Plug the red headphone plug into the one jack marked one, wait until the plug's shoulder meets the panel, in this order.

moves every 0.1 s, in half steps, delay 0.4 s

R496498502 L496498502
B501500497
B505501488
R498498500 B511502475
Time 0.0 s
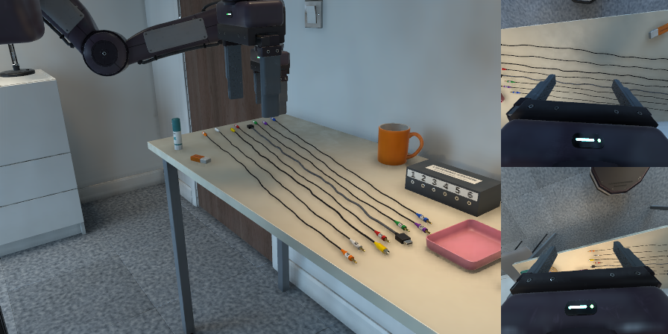C521 R499535400500600500463500593110e457429349 L510563510500600500463500593110e422526503

B516503463
B521504452
L500500500 B525505443
B528505436
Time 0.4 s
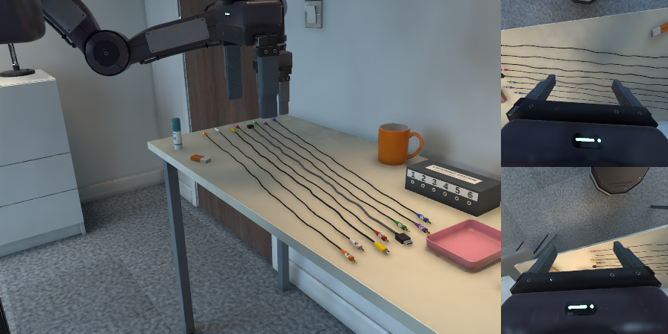C521 R499534396500600500466500594110e456429347 L513562506500600500466500594110e426526502

B530505430
B531505426
B532505425
B532505426
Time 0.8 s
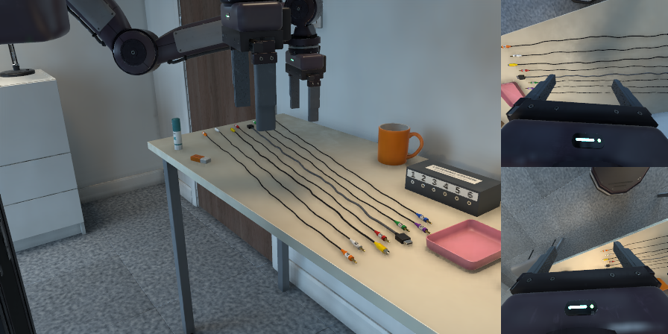C521 R499535382500600500483500598110e448429341 L532563488500600500483500598110e445526499

B531505428
B529505433
B526504440
B522504448
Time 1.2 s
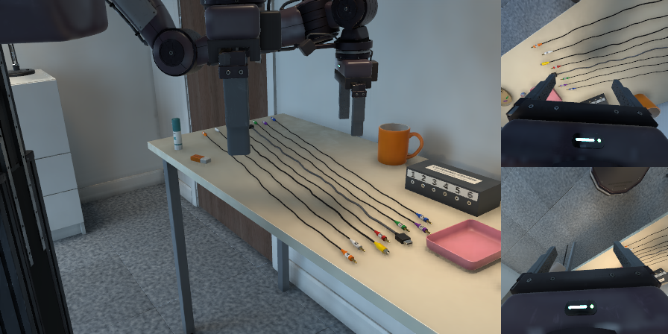C521 R495535363500600500506500600110e435429335 L551563458500600500506500600110e468526489

B518503458
B513503469
B508502482
B503501493
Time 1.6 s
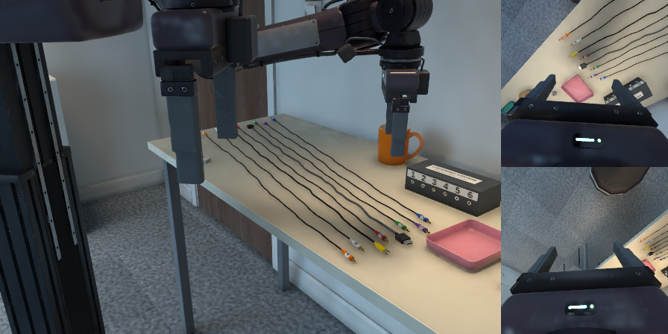C521 R488535348500600500524500597110e424429332 L561563432500600500524500597110e485526477

hold
hold
hold
hold
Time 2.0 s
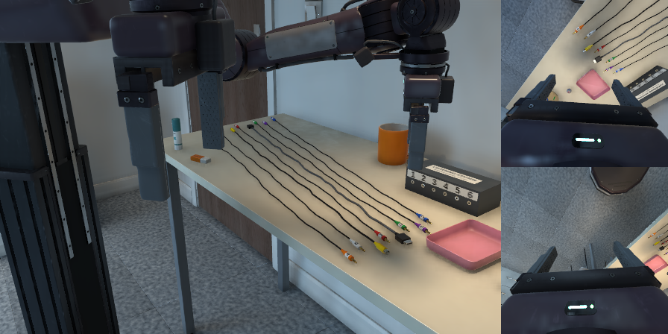C521 R485535344500600500530500595110e420429331 L563563422500600500531500595110e491527473

hold
hold
hold
L498502504500500500460
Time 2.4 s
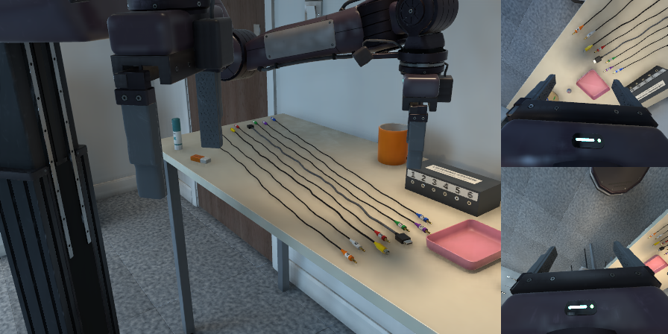C521 R485535344500600500530500595110e420429331 L563563422500600500530500595110e491526473

L498524504500500500460
L498550504500502500460
L497568508500514500500
L495576512500528500500
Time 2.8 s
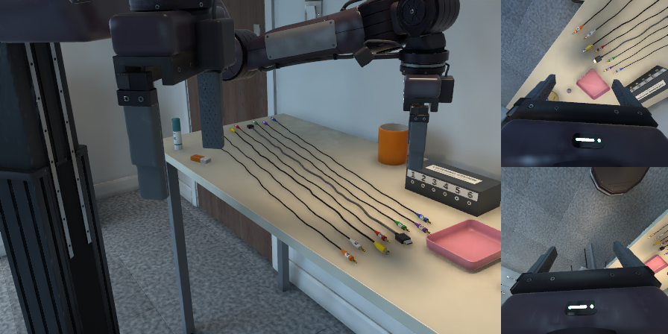C521 R485535344500600500530500595110e420429331 L563563422500600500530500595110e491526473

L492570515498542500500
L492556519498552500500
L491544527498556500460
L487538533498556500460
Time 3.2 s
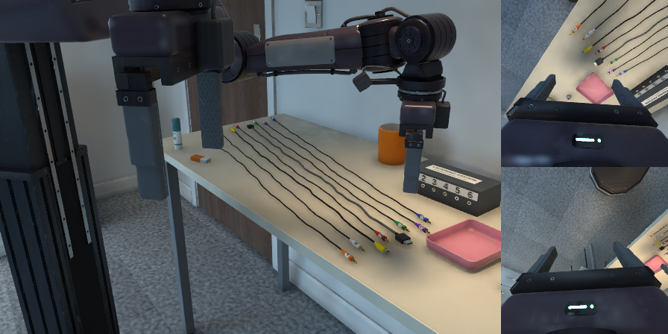C521 R485535344500600500530500595110e420429331 L563577423499600501541499591110e491528476

L484526543500556500460
L483516549500556500460
L486514545500546500500
L487516533500532500500
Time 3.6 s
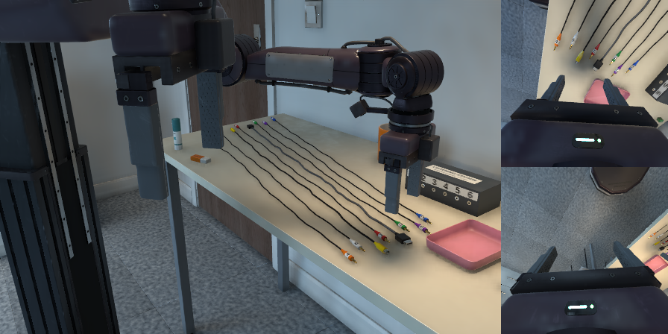C521 R485535344500600500530500595110e420429331 L561587428500600500571500571068e490530479

L492514519500516500500
L497512510
hold
L500500502500500500500
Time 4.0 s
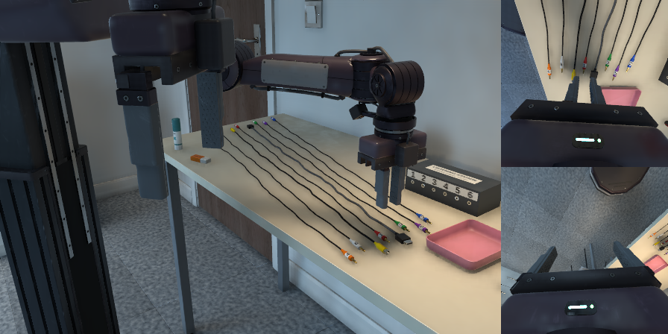C521 R485535344500600500530500595110e420429331 L558592437500600500593500537020e487534486

hold
hold
hold
hold
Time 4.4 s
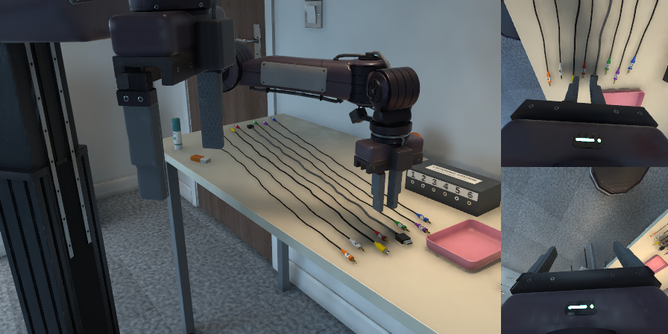C521 R485535344500600500530500595110e420429331 L558594438500600500594500535020e487534487

L498498502
L496496504
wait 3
L498512504498500500496
L497524506
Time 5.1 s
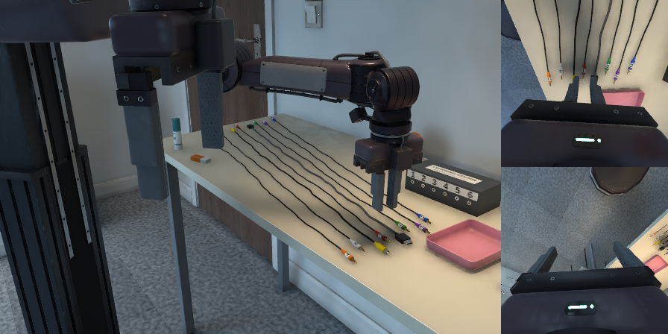C521 R485535344500600500530500595110e420429331 L558594438500600500594500535020e486534487

L495532508500502500500
L495536506
L495538506
L497534506
L498528504
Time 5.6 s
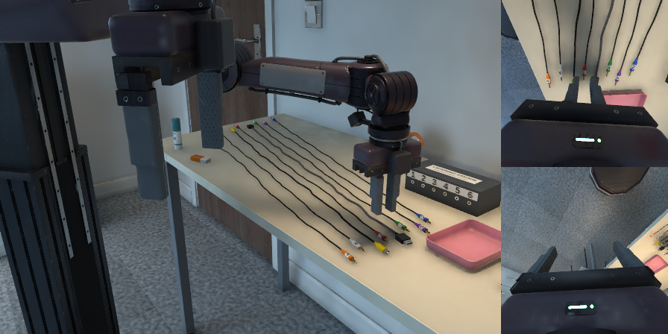C521 R485535344500600500530500595110e420429331 L557597439500600500594500535020e487534488

L498524502
L498518502
L500512502
hold
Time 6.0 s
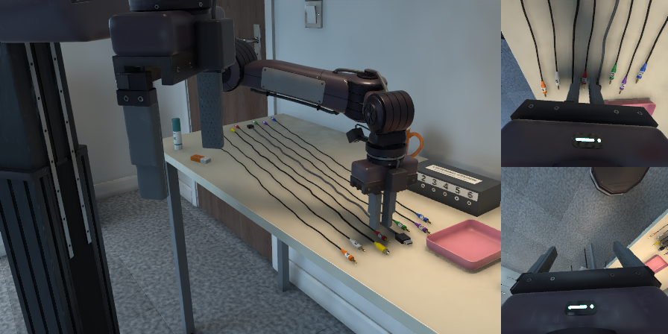C521 R485535344500600500530500595110e420429331 L557605440500600500594500534016e488534491

hold
L498498502
L498498504498502500484
L498498502
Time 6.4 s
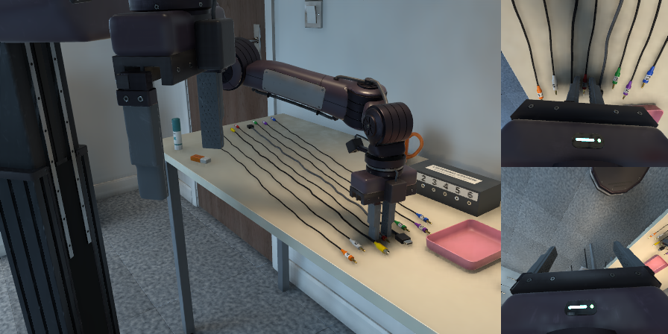C521 R485535344500600500530500595110e420429331 L557609439500600500594500534016e490533491

L498498502500500500500
hold
hold
hold
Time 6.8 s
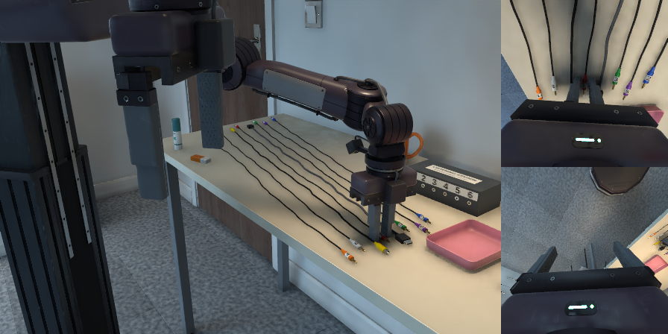C521 R485535344500600500530500595110e420429331 L557610440500600500594500534016e490533492

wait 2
L499480506
L501462510500496500500
L506452523500478500500
L508452537500458500500
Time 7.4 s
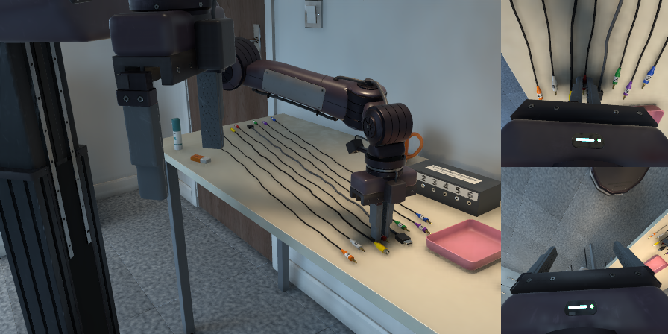C521 R485535344500600500530500595110e420429331 L557610440500600500594500534008e490533491

L512458545500448500500
L511468547500446500500
L514478546500446500500
L514484546502444500500
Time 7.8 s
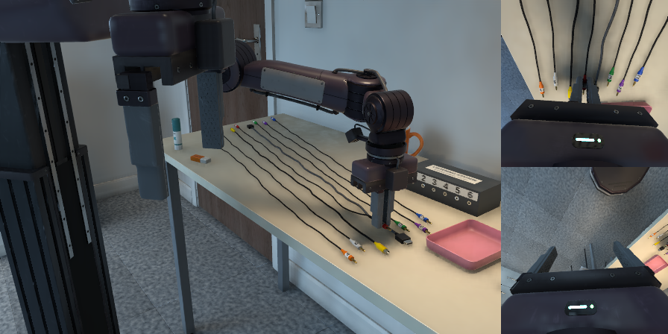C521 R485535344500600500530500595110e420429331 L558603442500600500591500541008e487535491

L514488546502444500500
L514492546500446500500
L516494546500446500500
L516498544500444500500
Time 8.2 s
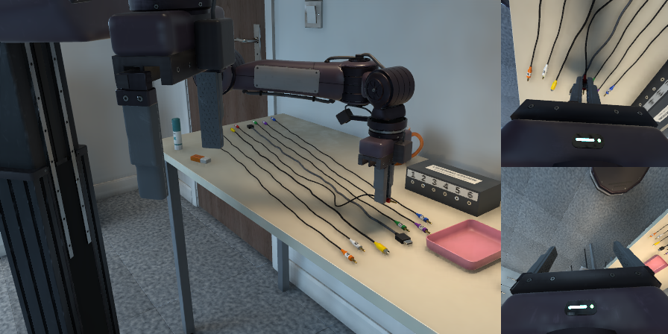C521 R485535344500600500530500595110e420429331 L561595451500600499568501574008e482537491

L516502544500444498500
L516506544500446498500
L516512546500444500500
L518516546500444500500
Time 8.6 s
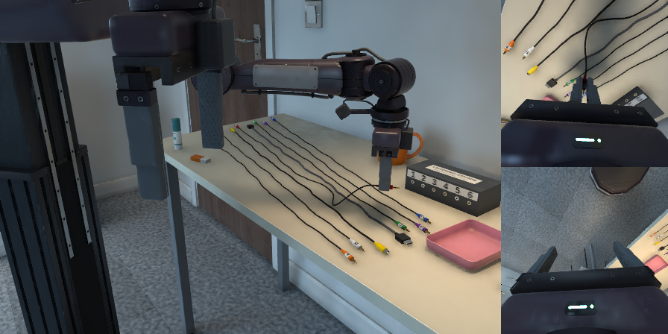C521 R485535344500600500530500595110e420429331 L564594461500600500531500595008e481538493

L524524545500446500500
L526528545500448500500
L528528539500458498500
L529526533500474498500
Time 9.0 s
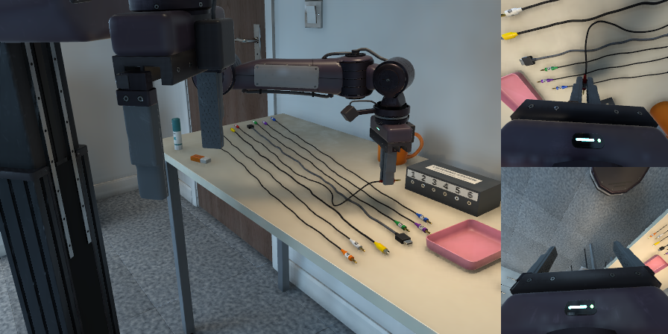C521 R485535344500600500530500595110e420429331 L568595470500600500488500599008e481538496

L526516525500488500500
L521508516500496500500
L513502511
L507500509
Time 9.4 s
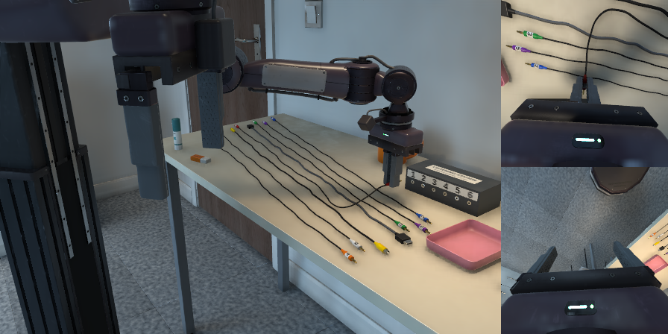C521 R485535344500600500530500595110e420429331 L574601480500600500451500587008e485536497

hold
hold
hold
hold
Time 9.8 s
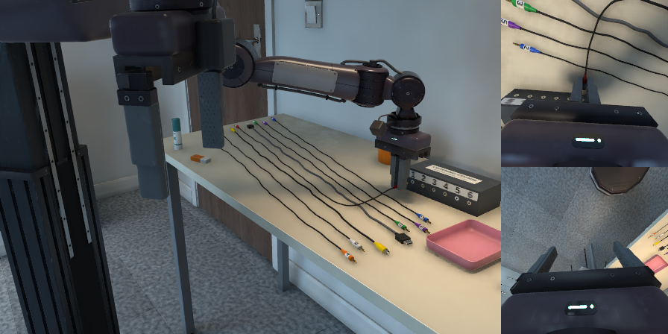C521 R485535344500600500530500595110e420429331 L579604484500600500446500584008e491533498

hold
L502498502
L504500504
L506500505
L506500505
L506500505
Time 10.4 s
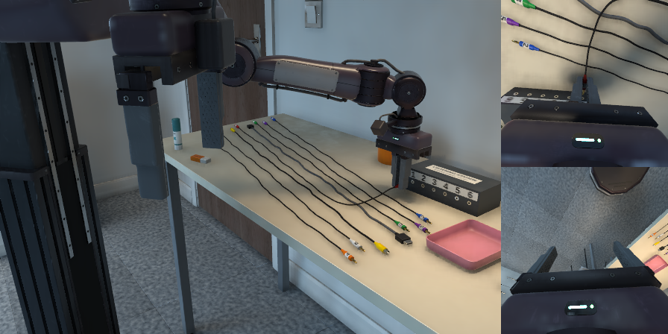C521 R485535344500600500530500595110e420429331 L579604484500600500447500585008e491533498

L506500505
L505498507
L505498507
L507498507
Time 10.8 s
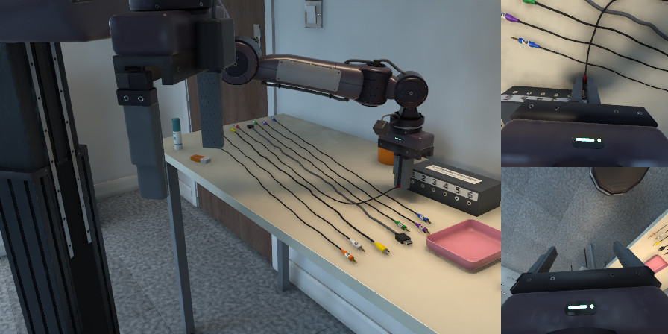C521 R485535344500600500530500595110e420429331 L581605485500600500447500584008e493532498

L509498509
L511498509
L511498509
L511498509
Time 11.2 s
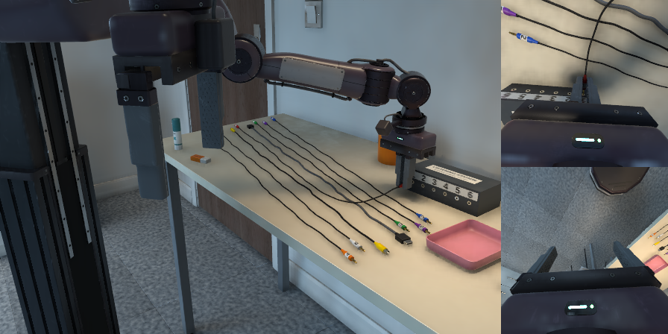C521 R485535344500600500530500595110e420429331 L582605485500600500447500585008e495531498

L511500509
L513500509
L511500509
L509498509
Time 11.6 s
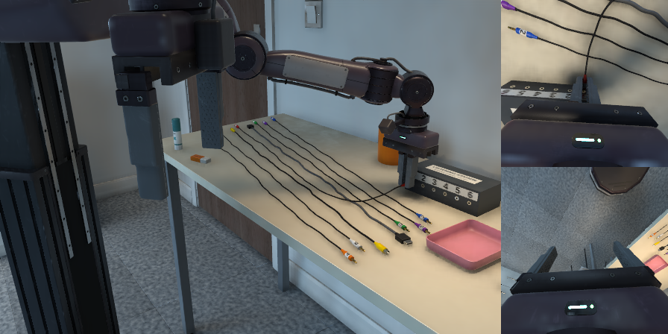C521 R485535344500600500530500595110e420429331 L584605486499600500447500585008e496530498

L511498509
hold
hold
L506498505
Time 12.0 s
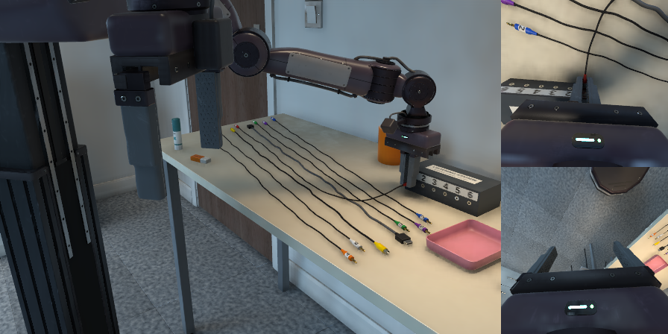C521 R485535344500600500530500595110e420429331 L585605487499600500447499585008e498529499

L500498502
L496498500
L492498497
hold
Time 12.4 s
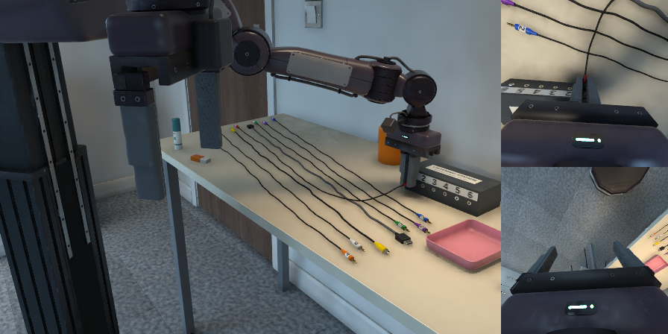C521 R485535344500600500530500595110e420428331 L585605487498600500447499585008e498529499

hold
hold
hold
L498498502
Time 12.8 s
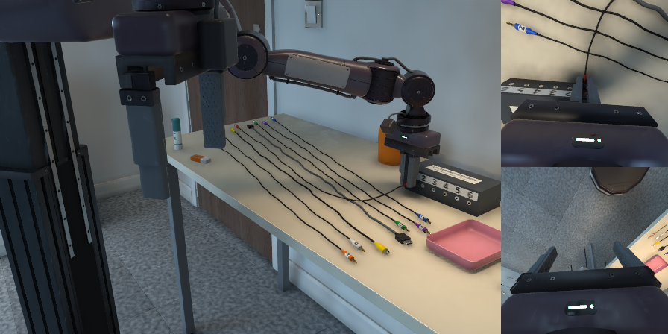C521 R485535344500600500530500595110e420429331 L585605487500600500446500584008e497530499

L502498504500500500522
L504498504500500500500
hold
hold
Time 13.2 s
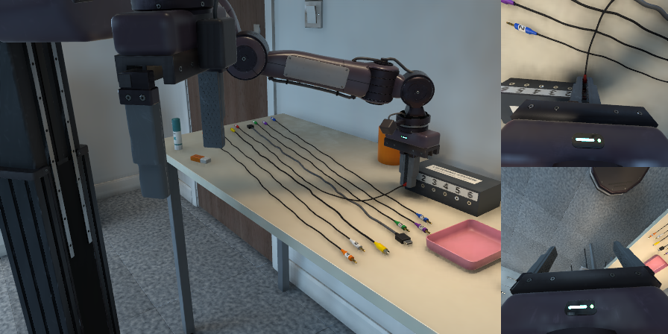C521 R485535344500600500530500595110e420429331 L585605487500600500447500584008e497530499

hold
hold
L496496502500500500540
L496482502500500500540
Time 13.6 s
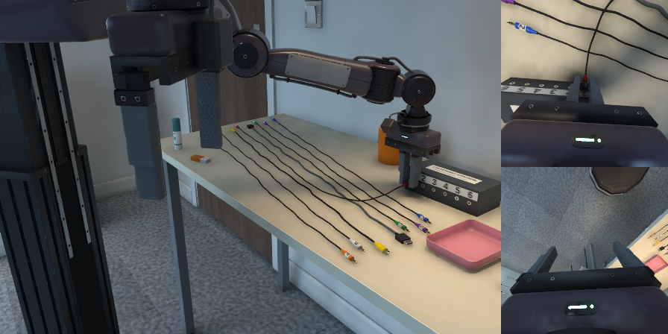C521 R485535344500600500530500595110e420429331 L585605487500600500447500585023e498529499

L494468499500500500531
L490452495
L485440492
L479436490
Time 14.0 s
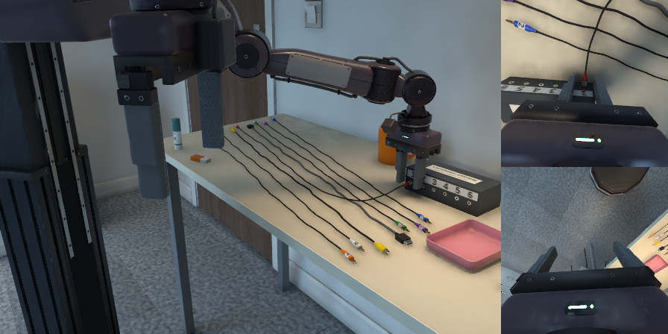C521 R485535344500600500530500595110e420429331 L586605487500600500447500585044e498529499

L471440485
L471452485
L477466488
L488482495
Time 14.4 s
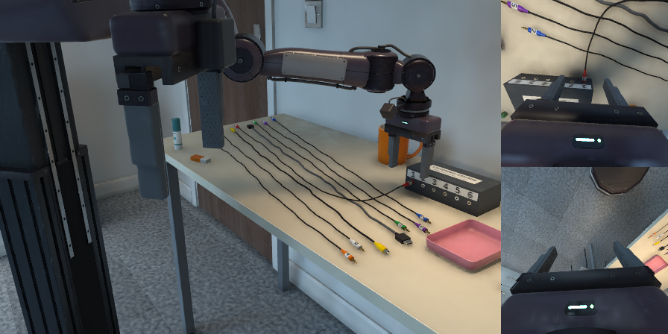C521 R485535344500600500530500595110e420429331 L583593486500600500447500585075e492533498

L496494500
hold
hold
hold
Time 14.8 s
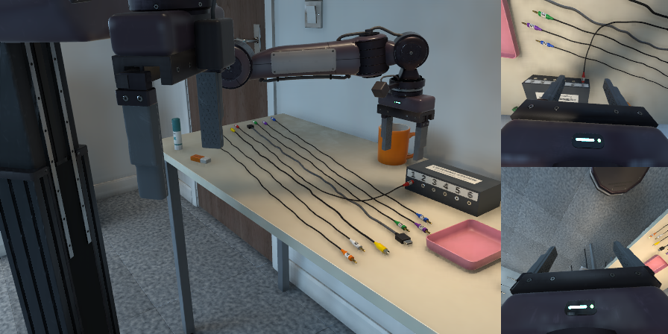C521 R485535344500600500530500595110e420429331 L578584483500600500447500585075e488535497

hold
hold
hold
hold
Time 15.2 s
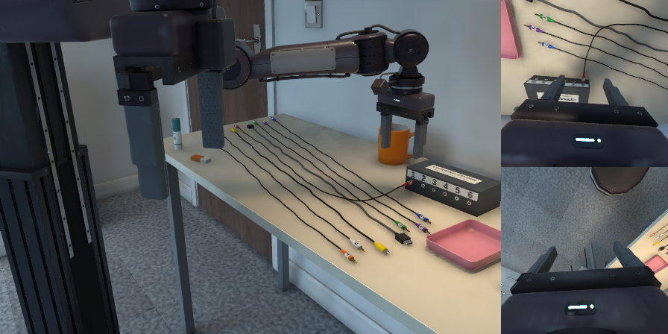C521 R485535344500600500530500595110e420429331 L578583483500600500447500585075e489535497

hold
hold
hold
hold
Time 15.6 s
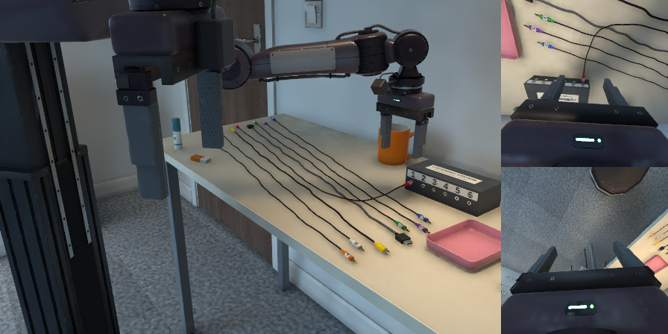C521 R485535344500600500530500595110e420429331 L578583483500600500447500585075e489535497

hold
hold
hold
hold
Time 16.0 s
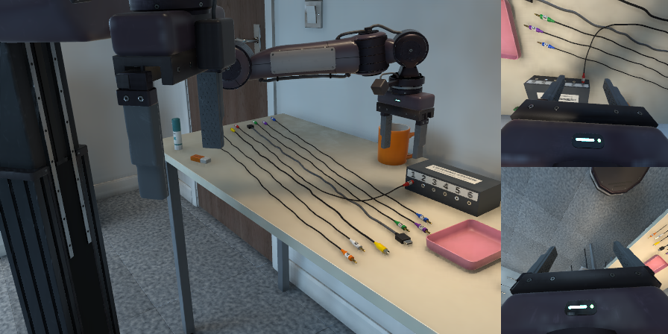C521 R485535344500600500530500595110e420429331 L578583483500600500447500585075e489535497

hold
hold
hold
hold
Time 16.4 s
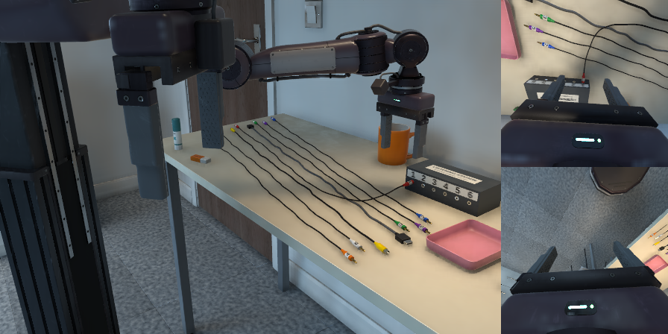C521 R485535344500600500530500595110e420429331 L578583483500600500447500585075e489535497

done
